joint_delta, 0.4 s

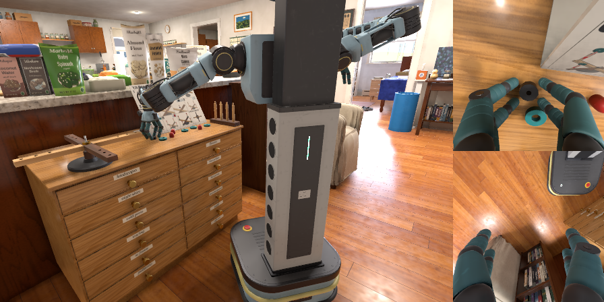R joints 35 119 -29 122 115 -85 -75, 322 -426 931, 0 0 -100, 0 100 0, 112, tips 19 -66 131, 19 66 131, -19 66 131, -19 -66 131. L joints 9 62 -2 79 61 -91 125, 416 548 701, 0 0 -100, 70 -72 0, 30, tips 19 23 131, 19 -23 131, -19 -23 131, -19 23 131. Torso joints 566. Base. Camera -847 417 1036, 92 -19 -34, -21 -98 -3

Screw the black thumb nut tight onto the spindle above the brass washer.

L497499500500499504500494t500494500i500506500m500506500r500494500 B500500500
